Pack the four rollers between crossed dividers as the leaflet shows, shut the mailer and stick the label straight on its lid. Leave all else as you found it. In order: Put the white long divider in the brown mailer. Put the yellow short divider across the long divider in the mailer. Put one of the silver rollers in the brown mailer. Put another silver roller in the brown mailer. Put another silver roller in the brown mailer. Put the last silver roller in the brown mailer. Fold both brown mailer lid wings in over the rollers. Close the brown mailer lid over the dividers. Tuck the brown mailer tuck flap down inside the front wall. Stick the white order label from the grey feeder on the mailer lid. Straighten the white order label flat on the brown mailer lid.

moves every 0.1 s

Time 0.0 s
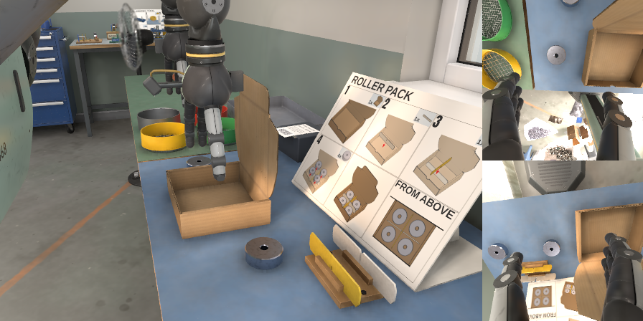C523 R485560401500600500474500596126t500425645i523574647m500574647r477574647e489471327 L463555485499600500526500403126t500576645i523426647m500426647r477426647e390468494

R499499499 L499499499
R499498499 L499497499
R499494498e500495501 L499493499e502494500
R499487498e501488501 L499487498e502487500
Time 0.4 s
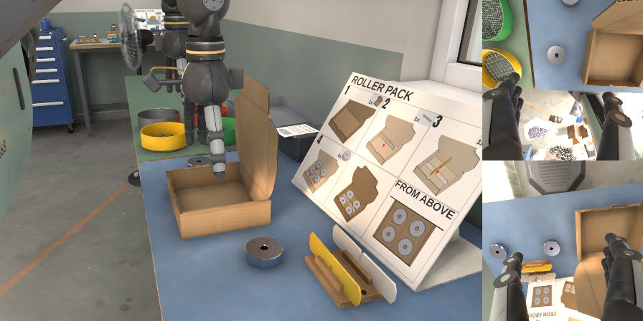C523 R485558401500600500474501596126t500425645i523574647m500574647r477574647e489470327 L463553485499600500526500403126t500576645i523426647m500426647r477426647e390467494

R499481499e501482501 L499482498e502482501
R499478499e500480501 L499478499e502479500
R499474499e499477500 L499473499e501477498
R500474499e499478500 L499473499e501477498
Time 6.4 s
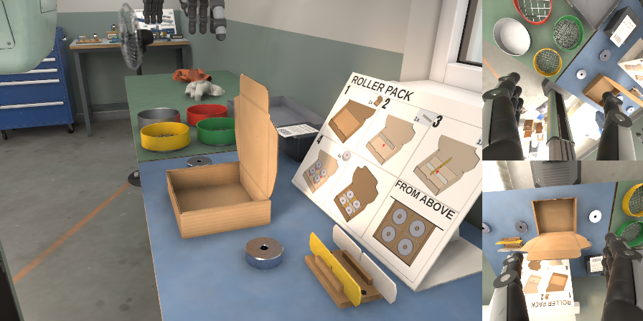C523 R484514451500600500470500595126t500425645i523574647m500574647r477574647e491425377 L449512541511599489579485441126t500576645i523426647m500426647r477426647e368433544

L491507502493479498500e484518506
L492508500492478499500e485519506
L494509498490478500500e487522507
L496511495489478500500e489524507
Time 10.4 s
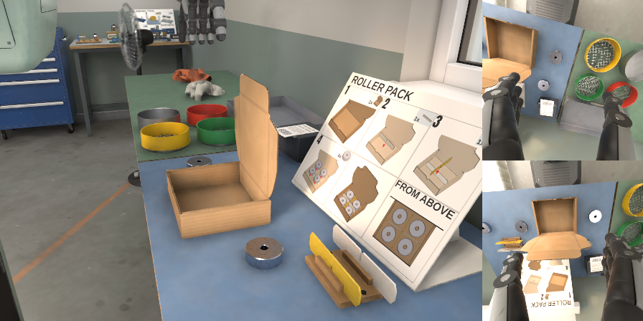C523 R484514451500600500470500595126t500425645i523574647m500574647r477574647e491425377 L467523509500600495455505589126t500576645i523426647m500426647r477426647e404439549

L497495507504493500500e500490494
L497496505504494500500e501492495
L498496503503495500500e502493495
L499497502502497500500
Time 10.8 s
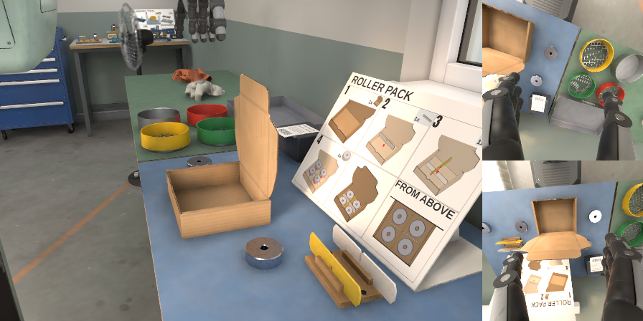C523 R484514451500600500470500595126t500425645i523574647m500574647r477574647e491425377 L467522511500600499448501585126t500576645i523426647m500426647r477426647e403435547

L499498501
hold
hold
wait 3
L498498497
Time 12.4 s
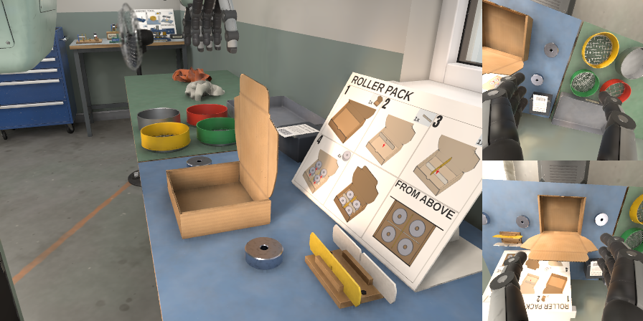C523 R489520443500600499456501590115t500433646i523565647m500565647r477565647e494428371 L473529511501600500452500588115t500568645i523435647m500435647r477435647e411436546

R525530462501479500500t500508500i500490500m500490500r500490500e511512469 L533536498500509498500t500492500i500510500m500510500r500510500e535519498
R524530462501480500500t500507499i500490499m500490499r500490499e509512470 L531536497501509498500t500493500i500511500m500511500r500511500e535525499
R523530462500479500500t500506499i500489499m500489499r500489499 L530537496501509497500t500494500i500504500m500504500r500504500e535527497
R523530462500479500500t500506500i500489500m500489500r500489500 L530537494500509497500t500494500i500504500m500504500r500504500e533527495
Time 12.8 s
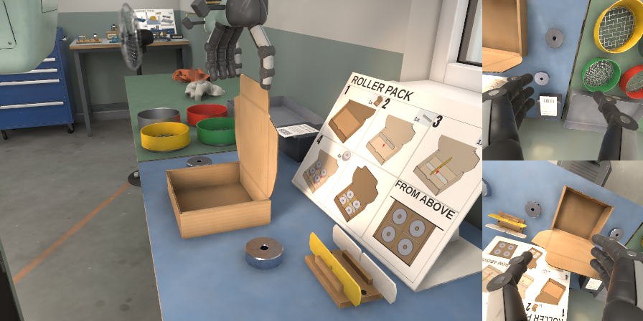C523 R501534427500600500430500571093t500442645i523552646m500552646r477552646e499434357 L488545510503600500465501594095t500559646i523446647m500446647r477446647e426445544

R523530462500479500500t500507499i500489500m500489500r500489500 L529537492500509497500t500496500i500500499m500500499r500500499e532530494
R524530462500479500500t500508499i500489500m500489500r500489500 L529538489501509497500t500501500i500503500m500503500r500503500
R526530464500479499500t500509500i500489500m500489500r500489500 L528537487501509497500t500502499i500501500m500501500r500501500
R527531465500479499500t500510500i500489500m500489500r500489500e507526476 L527537486501509497500t500499499i500502500m500502500r500502500
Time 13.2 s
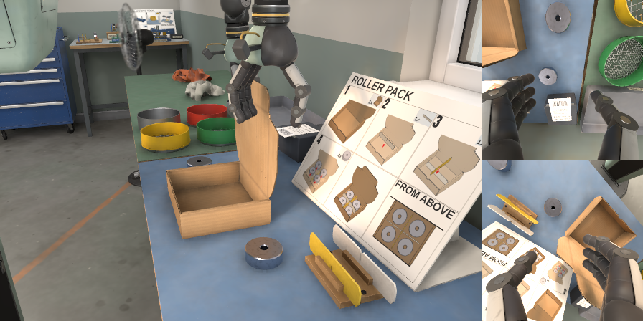C523 R512548411500600500411500545072t500449645i523539646m500539646r477539646e501441345 L501563506506600500478501598092t500557646i523448647m500448647r477448647e440457540

R527531467500479500500t500510500i500488500m500488500r500488500e508532475 L525537484501509497500i500501500m500501500r500501500
R529532468500479500500t500510500i500488500m500488500r500488500e507533478 L523537482501509498500t500493500i500504500m500504500r500504500
R531531470500478499500t500510500i500495500m500495500r500495500e506531482 L521532483501508498500t500498500i500501500m500501500r500501500
R532532472500478499500t500511500i500495500m500495500r500495500e505531486 L517528484501506498500t500498500i500501500m500501500r500501500
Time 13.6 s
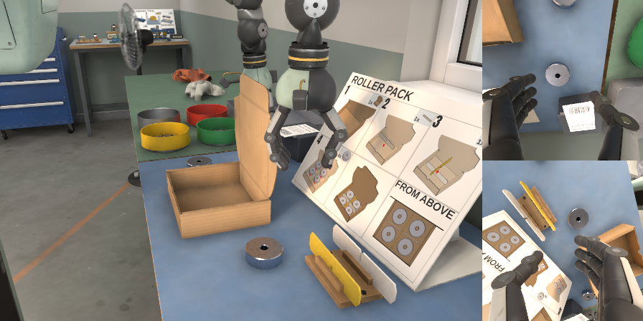C523 R526562397500600500401500514049t500460645i523526646m500526646r477526646e504455335 L512579499508600501492500600085t500553645i523450647m500450647r477450647e452466531

R532531475500479499500t500512500i500498500e505532491 L511519488500504498500t500499500i500499500m500499500r500499500
R533532476500479499500t500505500i500499500m500499500r500499500e505529497 L506513492500504498500
R530528480500481499500t500503500i500497500m500497500r500497500e504525499 L503505496
R527524484500483499500t500501500i500499500m500499500r500499500e504522503
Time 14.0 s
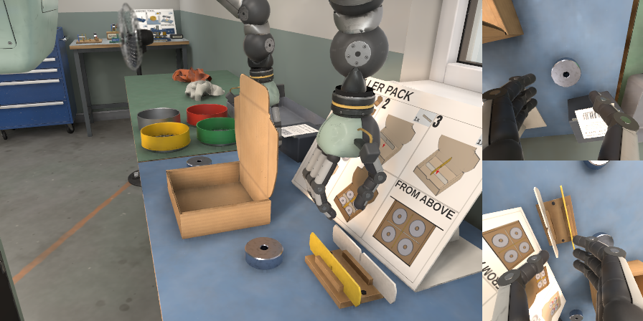C523 R540576387500600500401500483038t500469645i523524646m500524646r477524646e506467332 L516585495510600501497500600085t500553645i523450647m500450647r477450647e457470527

R520518488500487499500t500505500
R514511493500491499500t500504499i500499500m500499500r500499500
R506505497t500508498i500496499m500497499r500497499
Rt500502500i500501500m500501500r500501500
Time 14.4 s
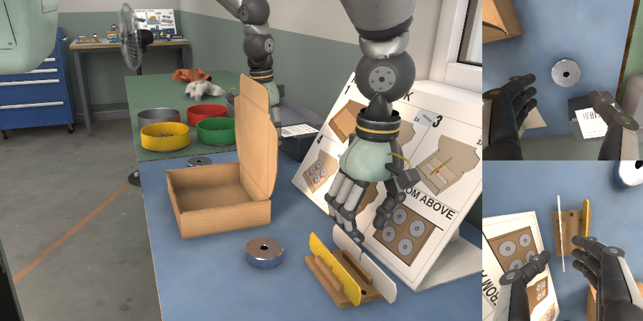C523 R548582383500600500405500469032t500473644i523522646m500522646r477522646e507471333 L516585495510599501497500600085t500552645i523450647m500450647r477450647e456470527

R499499500
Rt500499501
hold
hold
R498498501 L499500501
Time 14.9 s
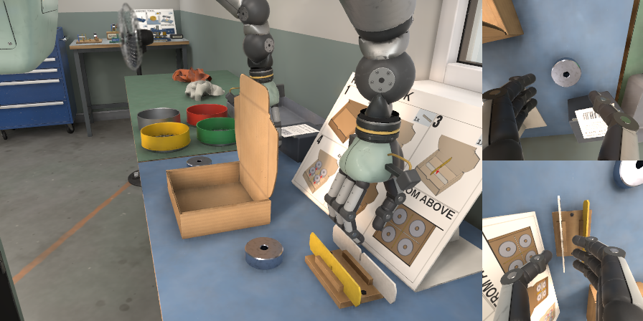C523 R548582383500600500405500469032t500474645i523524646m500524646r477524646e507471333 L516585495510599500497500600085t500552645i523450647m500450647r477450647e456470527

L499500502
R498498501
hold
hold
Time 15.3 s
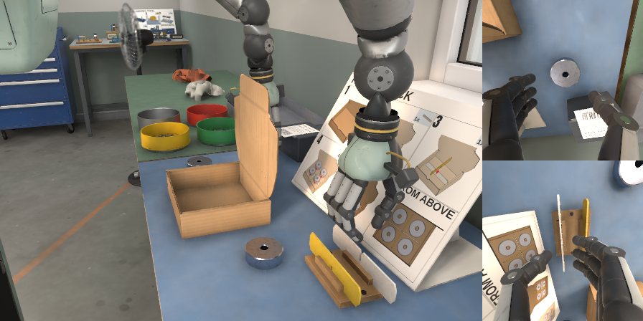C523 R547582384500600500405500469032t500474645i523524646m500524646r477524646e507471333 L516586495510599500497500600085t500552645i523450647m500450647r477450647e456470527

R498509503t500501500i500499500m500499500r500499500
R497520506t500505500i500496500m500496500r500496500
R497525505
R498523503500500500500t500505500i500496500m500496500r500496500
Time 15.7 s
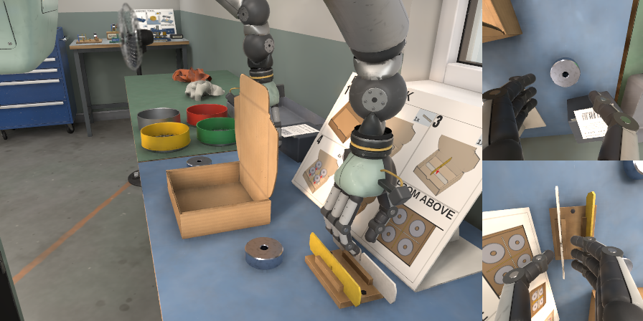C523 R547591386500600500405500469026t500478645i523521646m500520646r477520646e508475336 L516586495510599500497500600085t500552645i523450647m500450647r477450647e456470527

R499519502t500501500i500501500m500501500r500501500
R499513500t500504499i500498500m500498500r500498500
R498506500t500501500i500499500m500499500r500499500
R498501500i500499500m500499500r500499500
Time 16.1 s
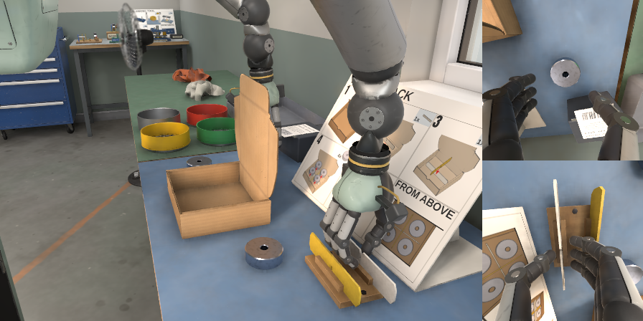C523 R547596386500600500405500469022t500480645i523519646m500519646r477519646e508480338 L516585495510599500497500600085t500552645i523450647m500450647r477450647e456470527

Rt500506498i500498499m500498499r500498499
R499499500t500501500i500499500m500499500r500499500
hold
Rt500499501
Rt500503501i500497501m500497501r500497501
Ri500496500m500496500r500496500
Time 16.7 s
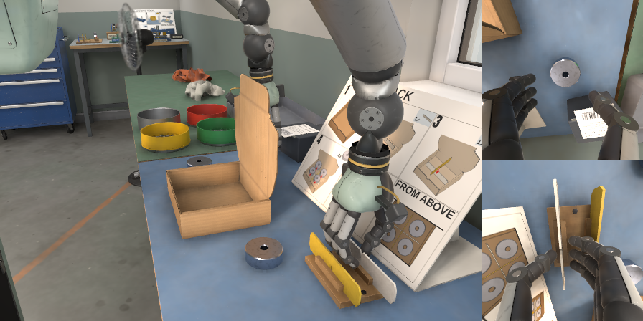C523 R547596386500600500405500469019t500482645i523518647m500518647r477518647e508480338 L516585495510599500497500600085t500552645i523450647m500450647r477450647e456470527

Rt500505500i500495500m500495500r500495500
Rt500505500i500495500m500495500r500495500
Rt500505500i500495500m500495500r500495500
Rt500505500i500495500m500495500r500495500
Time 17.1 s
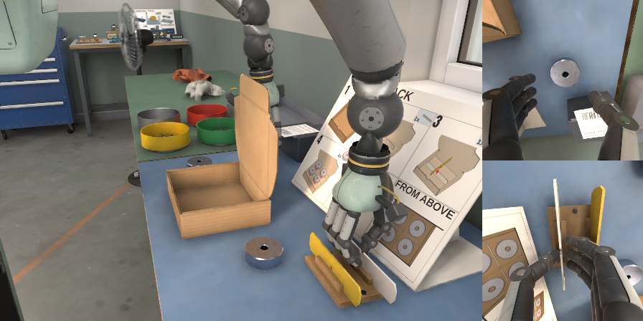C523 R547596386500600500405500469007t500487645i523512647m500512647r477512647e508480338 L516585495510599500497500600085t500552645i523450647m500450647r477450647e456470527

Rt500505500i500495500m500495500r500495500
Rt500505500i500495500m500495500r500495500
Rt500500499i500495500m500495500r500495500
Rt500505498i500498499m500498499r500498499
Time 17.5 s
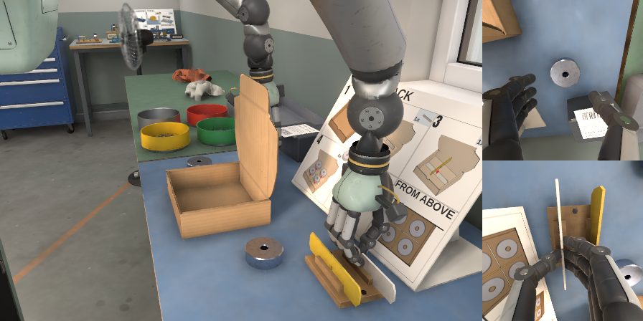C523 R547596386500600500405500469000t500490646i523508647m500508647r477507647e508479338 L516585495510599500497500600085t500552645i523450647m500450647r477450647e456470527

R499499500t500510495i500496497m500496497r500497497
Rt500515493i500495497m500495497r500496497
hold
Rr500494498
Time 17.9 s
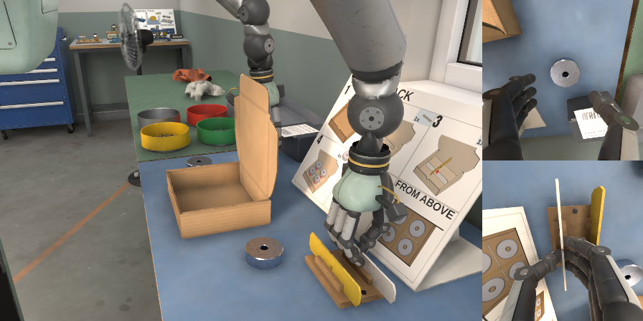C523 R547596386500600500405500469000t500492645i523508646m500508646r477507646e508480338 L516586495510599500497500600085t500552645i523450647m500450647r477450647e456470527

Rt500512495i500494498
hold
hold
hold
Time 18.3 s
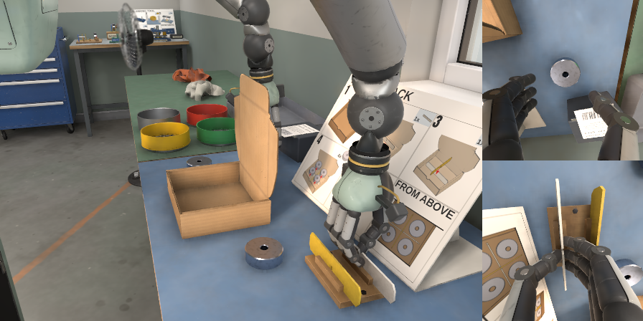C523 R547596386500600500405500469000t500492645i523508647m500508646r477507646e508479338 L516585495510599500497500600085t500552645i523450647m500450647r477450647e456470527

R499485500
R497472500
R491466501
R481467500500500501500e496480491
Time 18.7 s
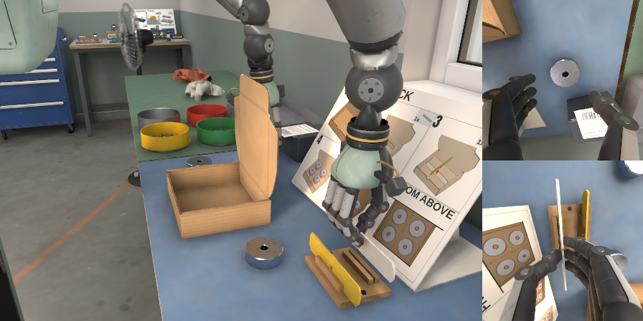C523 R544585386500600500405500469000t500492645i523508647m500508647r477508646e507474335 L516585495510599500497500600085t500552645i523450647m500450647r477450647e456470527

R468472501
R455477502
R450481503500501501500
R448483505499501502500
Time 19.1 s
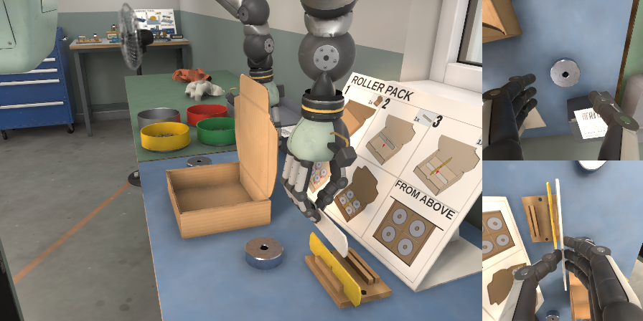C523 R525575387499600500405499470000t500492645i523508647m500508647r477508646e504467326 L516585495510599500497500600085t500552645i523450647m500450647r477450647e456470527

R449487512e500494503
R452491522499500502500e505494513
R456496531e510499527
R462501537500500502500e513503536
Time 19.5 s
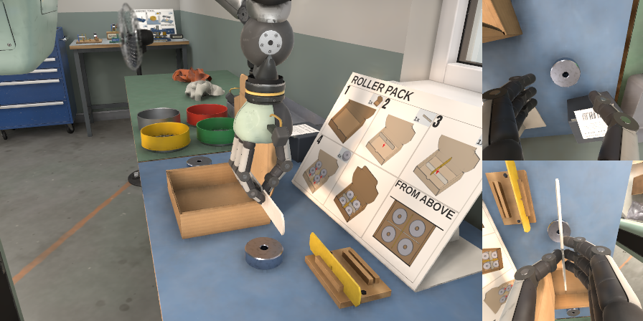C523 R505572397497600499405497470000t500492645i523508647m500508647r477508646e505465331 L516585495510599500497500600085t500552645i523450647m500450647r477450647e456471527

R467504543500500502500e514505545
R472507545e512508550
R475509547500500501500e509510553
R478510548500500501500
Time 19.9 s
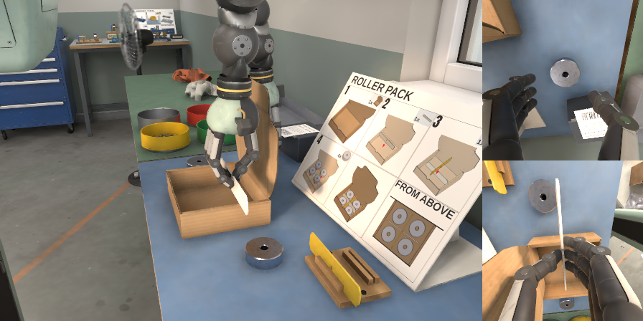C523 R493576418495600499405495470000t500492645i523508647m500508647r477508646e510468352 L516585496510599500497500600085t500552645i523450647m500450647r477450647e456470527

R479511549500500501500i500493497m500493497
R479511548500500501500
R482509542
R484508536
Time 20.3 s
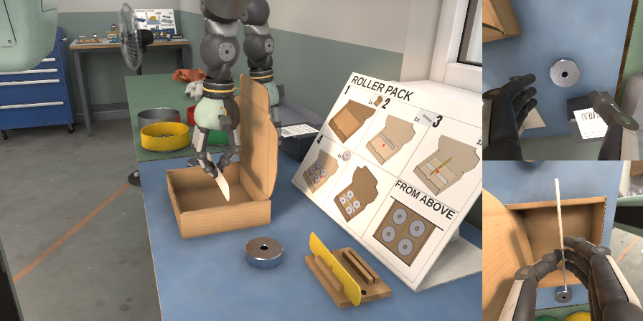C523 R485581438494600498405494471000t500492645i523508647m500508646r477508646e510474375 L516586496510599500497500600085t500552645i523450647m500450647r477450647e456470527

R488506527
R492504517
R497501507
hold
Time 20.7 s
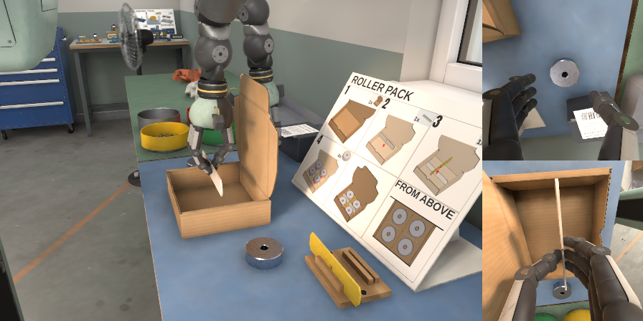C523 R482582445494600498405494471000t500492645i523508647m500508646r477508646e508477384 L516586496510599500497500600085t500552645i523450647m500450647r477450647e456470527

R499499499
R499499499
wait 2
R500499498
R500500497
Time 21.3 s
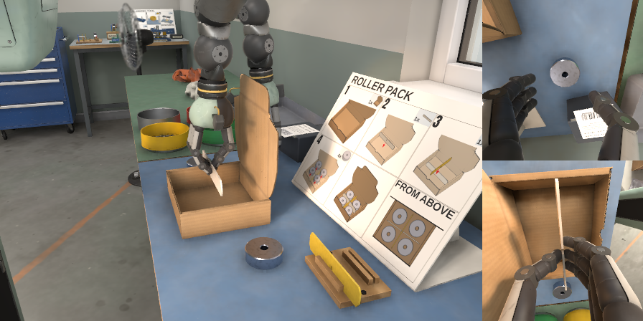C523 R482582445494600498405494471000t500492645i523508647m500508646r477508646e508477383 L516586496510599500497500600085t500552645i523450647m500450647r477450647e456470527

hold
hold
hold
R499510500499500502500e499504505
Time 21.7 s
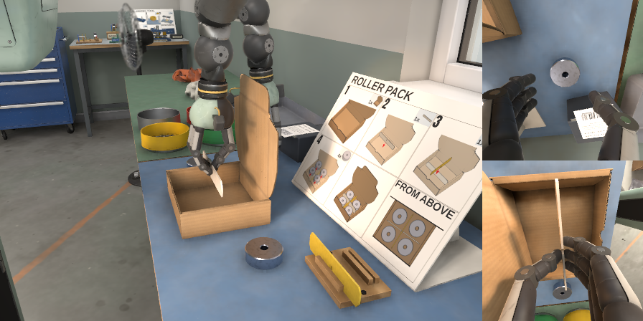C523 R482583444494600498405493471000t500492645i523508647m500508646r477508646e508477383 L516586496510599500497500600085t500552645i523450647m500450647r477450647e456470527

R499521501498500504500
R500525500
R499525499
R499522498
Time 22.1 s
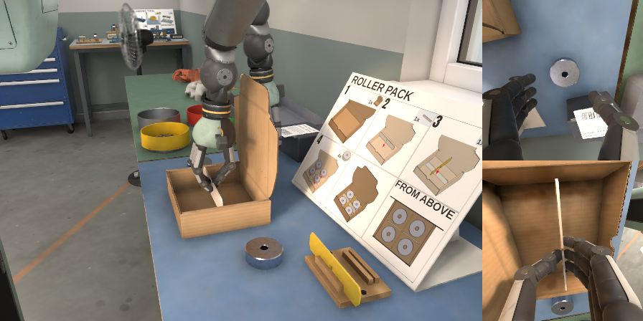C523 R482594445490599496405489471000t500492645i523508647m500508646r477508646e507484386 L516586496510599500497500600085t500552645i523450647m500450647r477450647e456470527

R499516499
R499509499
hold
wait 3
R499500499
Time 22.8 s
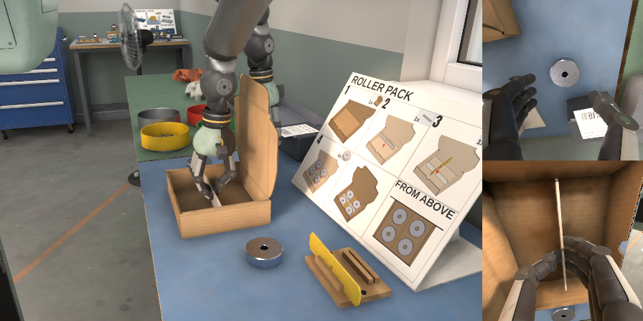C523 R482598445490599497405490471000t500492645i523508647m500508646r477508646e507487387 L516586496510599500497500600085t500552645i523450647m500450647r477450647e456470527

R499501499
R499502499
R499502499
R499502499
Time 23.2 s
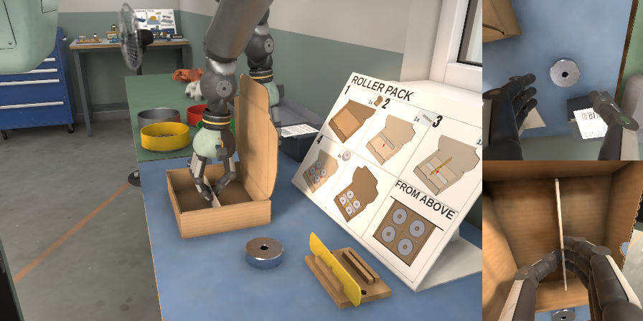C523 R482599445490599497405490471000t500492645i523508647m500508646r477508646e506488387 L516586496510599500497500600085t500552645i523450647m500450647r477450647e456470527

R499499499
hold
hold
hold
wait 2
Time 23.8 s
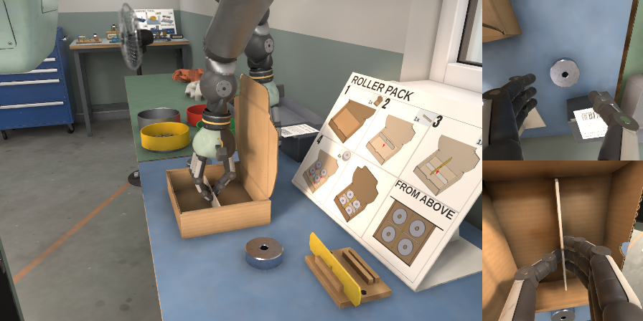C523 R482598445490599497405490471000t500491645i523508647m500508647r477508647e506488387 L516586496510599500497500600085t500552645i523450647m500450647r477450647e456470527

Rt500511495
Rt500505498i500497499m500497499r500497499
Rt500499500i500501500m500501500r500501500
hold
R500500499i500501500m500501500r500501500
Rt500499500i500501500m500501500r500501500
Rt500498500i500502500m500502500r500502500
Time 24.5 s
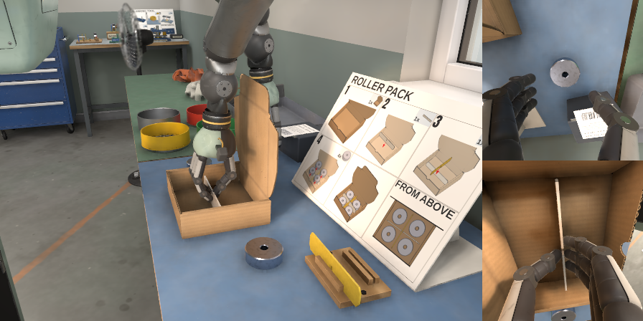C523 R482599445490599497405490471002t500490645i523510647m500510647r477510647e506488387 L516586496510599500497500600085t500552645i523450647m500450647r477450647e456470527

Rt500494500i500505500m500505500r500505500
Rt500493500i500506500m500506500r500506500
Ri500504500m500504500
hold
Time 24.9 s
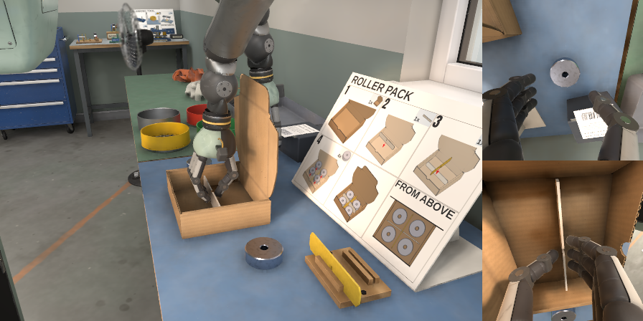C523 R482599445490599497405490471014t500483645i523515647m500515647r477515647e506488387 L516586496510599500497500600085t500552645i523450647m500450647r477450647e456470527

Rm500501500r500501500
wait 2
R500486500t500499500i500502500m500502500r500501500
R501473499t500495500i500505500m500505500r500505500
R501467495t500492500i500508500m500508500r500508500
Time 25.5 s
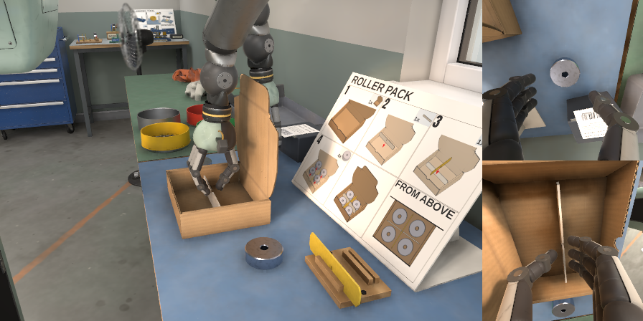C523 R482593445491600497405490471018t500482645i523517647m500517647r477517647e507484386 L516586496510599500497500600085t500552645i523450647m500450647r477450647e456470527

R501467488i500507500
R503473473502500500500
R504481458503500500500
R504486450504500500500e507486443
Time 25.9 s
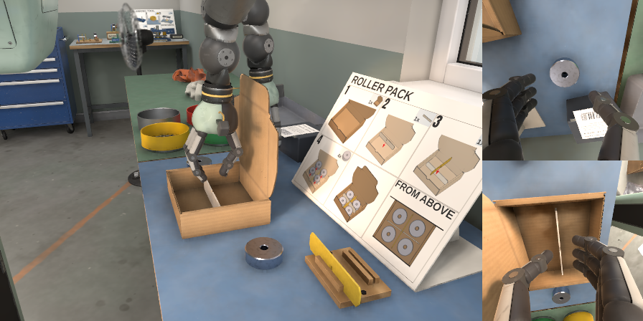C523 R484582434491600499405491470031t500475645i523524647m500523647r477523647e510476372 L516586496510599500497500600085t500552645i523450647m500450647r477450647e456470527

R506488448504500500500
R513492450504500499500
R522495454504500499500
R531497460504500500500
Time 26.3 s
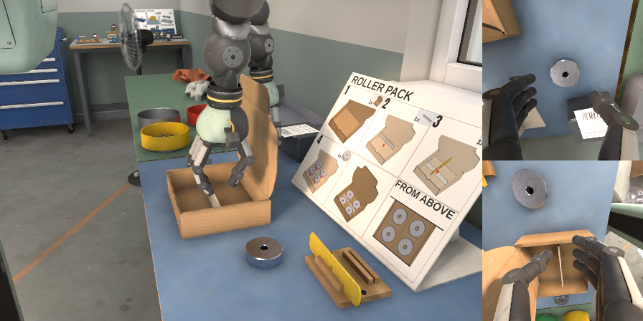C523 R491578412492600506405495470032t500475645i523524647m500524647r477524647e509472343 L516585495510599500497500600085t500552645i523450647m500450647r477450647e456470527

R536500464503500500500
R541502468503500499500
R544502473503500499500e489499471
R545503477503500499500e492498481
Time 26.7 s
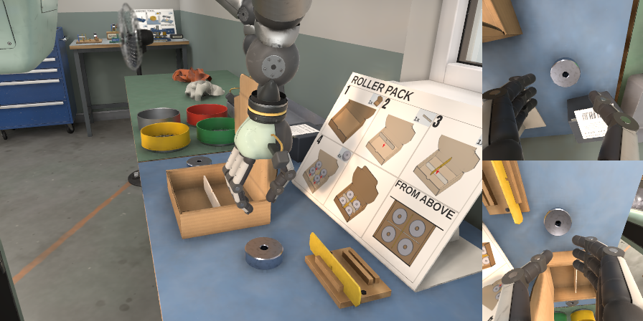C523 R509578398493599511405496470032t500475645i523524647m500524647r477524647e504472325 L516586495510599500497500600085t500552645i523450647m500450647r477450647e456471527

R546504481503500499500e495501488
R542505483503500499500e498501496
R535503486e500502499
R525502489501501499500e500504499
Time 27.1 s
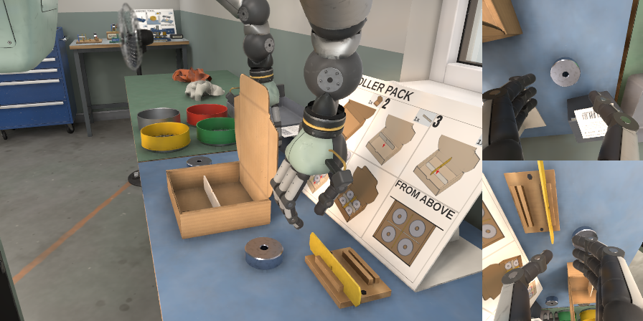C523 R528580391493599516405498469032t500475645i523524647m500524647r477524647e502472321 L516585495510599500497500600085t500552645i523450647m500450647r477450647e456470527

R516502493501501499500e501502500
R507499497501500499500
R501499500
hold
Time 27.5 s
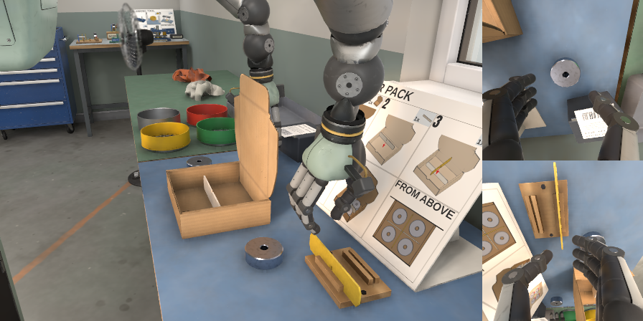C523 R532581389494598517405499470032t500475645i523524647m500524647r477524647e502473321 L516586495510599500497500600085t500552645i523450647m500450647r477450647e457470527

hold
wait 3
R498498501
hold
hold
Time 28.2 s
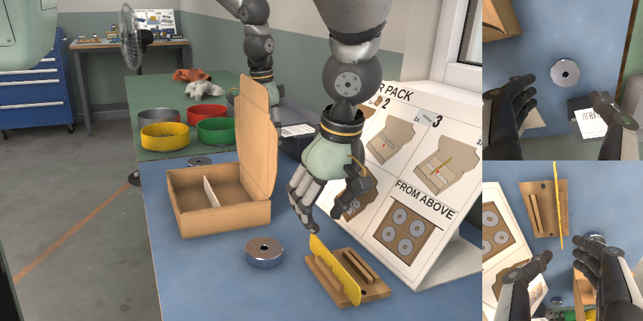C523 R532581389494598517405500470032t500475645i523524647m500524647r477524647e502473321 L516585495510599500497500600085t500552645i523450647m500450647r477450647e457470527

hold
R499511500t500504500i500496500m500496500r500496500
R499523499t500506500i500494500m500494500r500494500
R499527499
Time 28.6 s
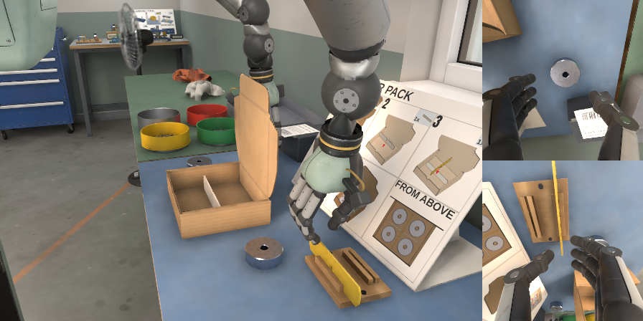C523 R532588389494598517405499470024t500478645i523520647m500520647r477520647e502475322 L516585495510599500497500600085t500552645i523450647m500450647r477450647e457470527

R499525500500500499500t500503499i500498499m500498499r500498499
R499520500t500507498i500496499m500496499r500496499
R499514499t500502500i500499500m500499500r500499500
R498507500
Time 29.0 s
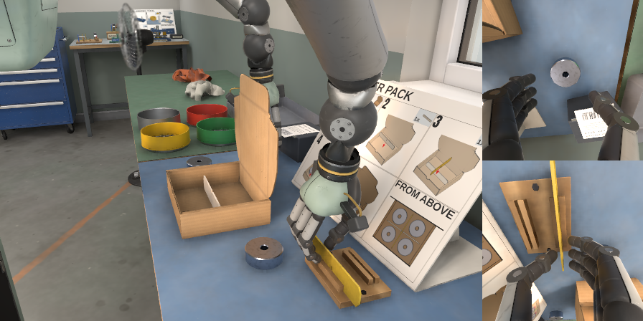C523 R532596389495598517405500470017t500483644i523517646m500517646r477517646e503481324 L516586495510599500497500600085t500552645i523450647m500450647r477450647e457470527

R499501500
Rt500499500
hold
Rt500502500i500498500m500498500r500498500
Rt500505500i500495500m500495500r500495500
Ri500495500
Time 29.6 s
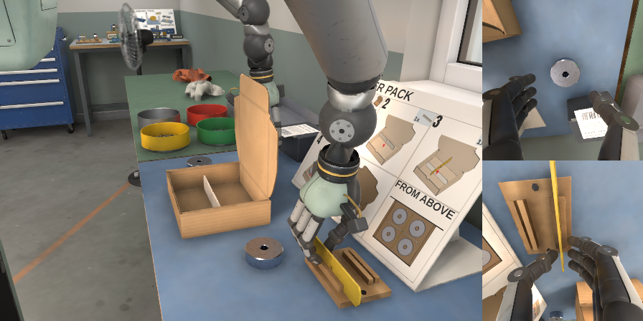C523 R532596389495598517405500470013t500484645i523515647m500515647r477515647e503481324 L516585495510599500497500600085t500552645i523450647m500450647r477450647e457470527

Rt500505500i500495500m500495500r500495500
Rt500505500i500495500m500495500r500495500
Rt500505500i500495500m500495500r500495500
Rt500505500i500495500m500495500r500495500
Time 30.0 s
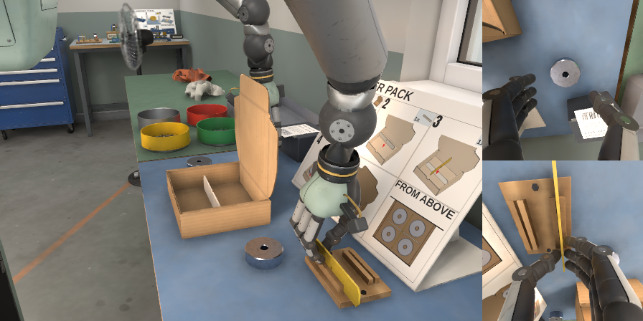C523 R532596389495598517405500470002t500489645i523510647m500509647r477509647e503481324 L516585495510599500497500600085t500552645i523450647m500450647r477450647e457470527

Rt500505500i500499500m500495500r500495500
Rt500502499i500498499m500499499r500499499
Rt500506497i500495498m500497498r500497498
Rt500511494i500492497m500495497r500495497
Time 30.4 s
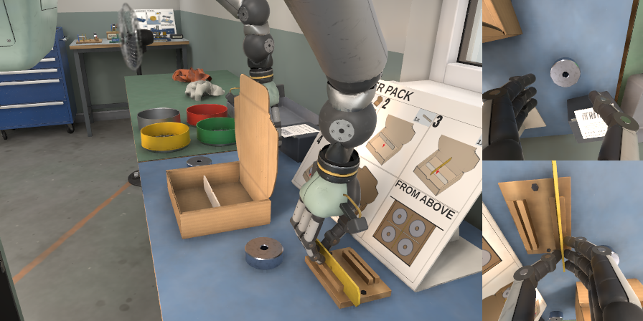C523 R532596389495598517405500470000t500491645i523510647m500508647r477508647e503481324 L516585495510599500497500600085t500552645i523450647m500450647r477450647e457470527

Rt500512494i500492496m500494497r500493497
Ri500491496m500493497
hold
Rm500494498
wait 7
R499486500
R498473501500501500500
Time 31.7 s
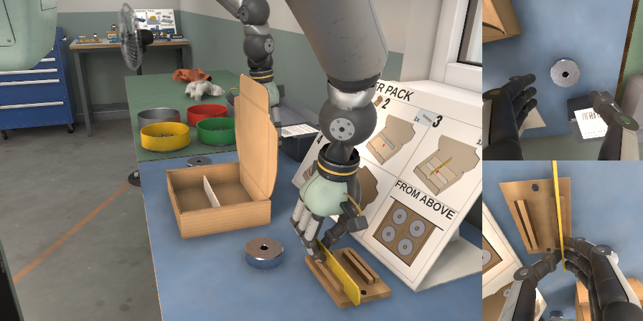C523 R532594389495598517405500470000t500491644i523507646m500507646r477508646e503480324 L516586495510599500497500600085t500552645i523450647m500450647r477450647e457470527

R493468503499503500500
R485468505499506500500e497482494
R473470509499514501500e495487491
R463474513499523501500i500494498e495494492
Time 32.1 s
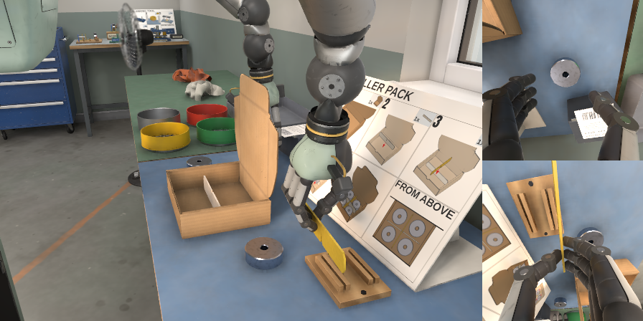C523 R526580391497599516402500481000t500491644i523507646m500507646r477508646e501473319 L516586495510599501497500600085t500552645i523450647m500450647r477450647e456471527

R459479515499528501500e497496495
R461483517499530502500e502497504
R465489522499530502500e508500515
R469493528500530501500e512501524
